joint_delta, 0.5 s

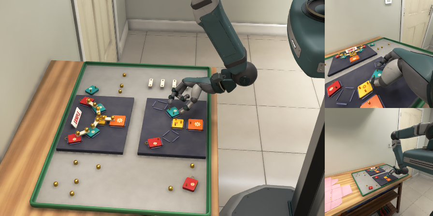R joints 3 85 126 -90 64, 453 13 57, 58 50 -64, 65 -76 0, 26, tips 15 18 125, 15 75 125, 6 43 74. Torso joints 875. Base. Camera 392 1045 945, 8 -75 -66, -100 -10 -1

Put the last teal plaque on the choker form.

R544378393801371497t500502500i500499500m500500501
